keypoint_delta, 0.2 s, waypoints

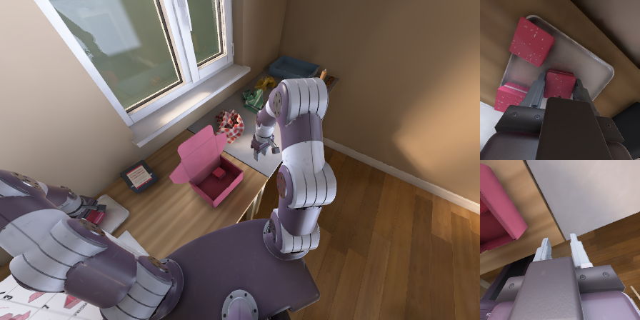R 99 614 474, 0 100 1, 77 -1 63, 40. L -638 712 212, -20 98 3, 18 1 98, 55. Base. Camera 1519, 0 81 59, 100 0 0

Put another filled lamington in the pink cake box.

R500500500 L500500500499500496501500504 B500500500
